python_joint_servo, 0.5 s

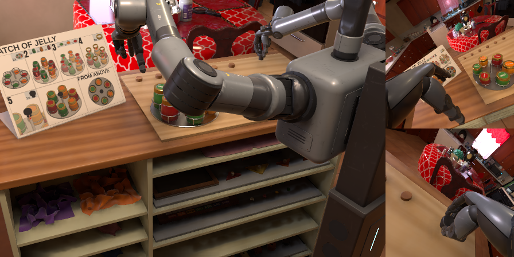R joints 91 68 -121 73 84 -28 54, 724 -457 73, 0 -1 -100, 96 -28 1, 27, tips 17 23 123, 25 66 125, 6 67 125, -13 40 61. L joints 64 119 -47 123 117 -56 21, 500 339 317, -3 -17 -98, -98 18 0, 94, tips 17 9 123, 29 -101 125, 6 -103 124, -13 -40 67. Torso joints 653. Base. Camera -529 983 870, 64 -54 -54, -63 -78 4
right.servo_j([1.591, 1.181, -2.108, 1.267, 1.460, -0.486, 0.935])
right.gripper.move(0.027)
right.move_thumb(0.017, 0.023, 0.123)
right.move_index(0.025, 0.066, 0.125)
right.move_middle(0.006, 0.067, 0.125)
right.move_ring(-0.013, 0.040, 0.061)
left.servo_j([1.119, 2.074, -0.827, 2.153, 2.037, -0.971, 0.367])
left.gripper.move(0.094)
left.move_thumb(0.017, 0.009, 0.123)
left.move_index(0.029, -0.101, 0.125)
left.move_middle(0.006, -0.103, 0.124)
left.move_ring(-0.013, -0.040, 0.067)
torso.move(0.653)
base.move(0.000, 0.000, 0.000)

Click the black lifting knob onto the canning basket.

right.servo_j([1.759, 1.271, -2.092, 1.674, 1.259, -0.554, 1.031])
right.gripper.move(0.012)
right.move_thumb(0.019, 0.042, 0.119)
right.move_index(0.024, 0.055, 0.122)
right.move_middle(0.006, 0.056, 0.121)
right.move_ring(-0.013, 0.041, 0.057)
left.servo_j([1.120, 2.076, -0.828, 2.153, 2.039, -0.970, 0.365])
left.move_thumb(0.017, 0.008, 0.123)
left.move_index(0.028, -0.103, 0.125)
base.move(0.000, 0.000, 0.001)
